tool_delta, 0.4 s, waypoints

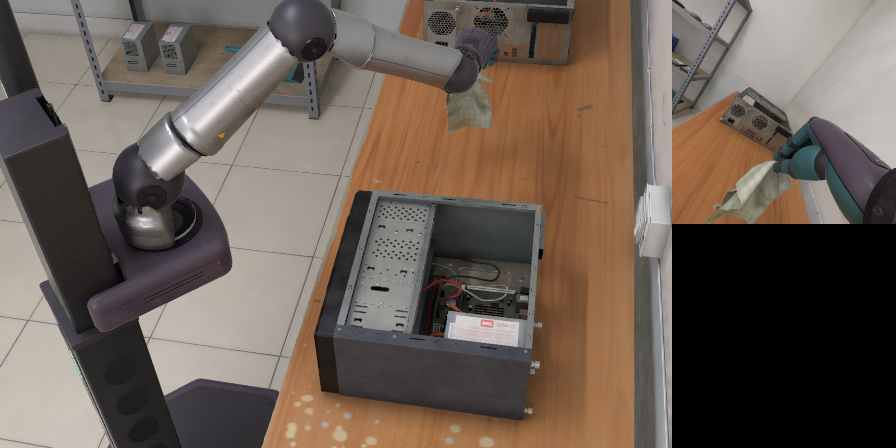R 202 1000 1490, 16 86 49, 27 -52 81, 0, tips 14 39 126, 21 51 126, 3 49 126, -13 47 122, -28 49 109. Camera 1252, -5 69 72, 100 7 0

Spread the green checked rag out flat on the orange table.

R543557591498505492501t501517495i499491497m501496498l500500500
